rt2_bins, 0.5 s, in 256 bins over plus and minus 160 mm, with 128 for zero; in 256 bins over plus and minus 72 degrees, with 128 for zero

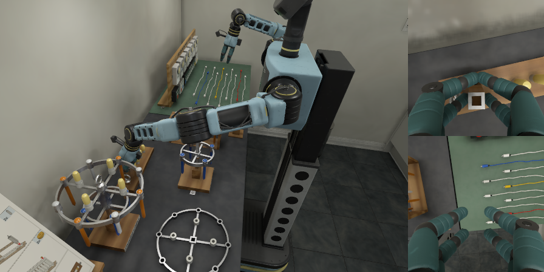R 302 -441 351, 20 -2 -98, -10 -100 0, 22, tips 18 -19 131, 19 19 131, -19 19 131, -19 -19 131. L 644 205 83, 37 -8 -93, -21 -98 0, 0, tips 19 8 127, 19 -3 125, -19 -16 130, -19 18 130. Base. Camera 215 909 854, 11 -78 -61, -98 -17 4

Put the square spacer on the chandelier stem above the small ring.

0 128 128 128 128 128 128 205 128 128 128 128 128 128 128 128 128 128 128 128 128 128 204 128 128 128 213 128 141 134 128 107 139 128 107 140 128 147 139 128 128 128
